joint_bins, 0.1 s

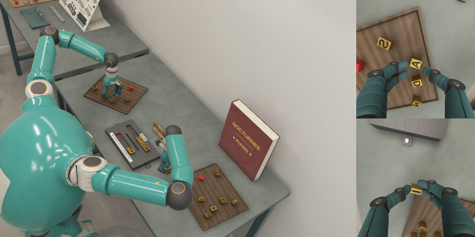R joints 103 85 -74 124 98 -85 51, 418 -252 66, 1 -1 -100, 98 20 0, 15, tips 0 -17 145, 12 11 145, -12 19 147. L joints 117 88 -97 116 -79 75 -119, 449 295 50, 0 1 -100, -99 -17 0, 30, tips 0 24 145, 12 -23 146, -12 -23 147. Torso joints 413. Base. Camera -229 -929 1336, 49 50 -71, 79 -59 12

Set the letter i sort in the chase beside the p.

137 112 124 134 126 129 148 1 128 128 128 128 128 128 128 128 128 128 128 128 128 128 128 128 63 128 128 128 128 128 128 128 128 128 128 128 128 128
